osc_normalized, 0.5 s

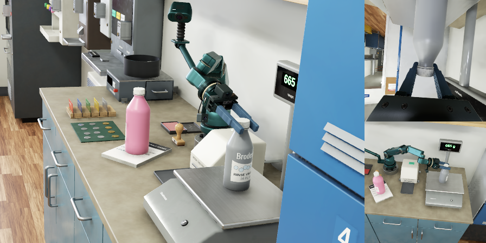R 171 519 271, -22 92 -33, -97 -24 0, 37. Camera 798 1643 680, -36 -88 -30, -93 36 6

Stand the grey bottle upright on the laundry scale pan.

[-0.002, 0.002, 0.004, -0.004, -0.005, 0.000, -0.77]
